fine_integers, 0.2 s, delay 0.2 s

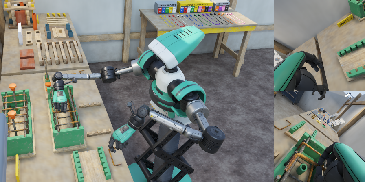R 612 -187 156, 3 26 -97, 11 96 26, 0, tips 18 36 106, 19 53 108, 7 45 62, -10 42 56, -21 39 53. L 462 300 274, 0 0 -100, -100 -6 0, 41, tips 15 -19 125, 24 -74 125, 6 -74 126, -9 -40 65, -21 -39 60. Base. Camera 885 1249 1284, -38 -74 -55, -91 41 7
61171,-18697,15646,1748,30978,4096,0,1770,3604,10600,1886,5308,10835,680,4512,6249,-957,4175,5639,-2074,3881,5334,46174,30048,27392,-22909,21496,76,4063,1522,-1865,12479,2365,-7433,12537,617,-7422,12585,-949,-3990,6543,-2146,-3906,5965,0,0,0

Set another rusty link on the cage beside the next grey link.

60946,-18678,14940,1736,31300,4074,22,1844,4272,10250,2029,4562,10378,681,4518,6247,-974,4157,5643,-2009,3875,5368,46168,30051,27404,-22902,21484,76,4036,1531,-1871,12480,2343,-7397,12532,614,-7427,12581,-949,-3992,6555,-2108,-3919,5913,-1,-3,-2
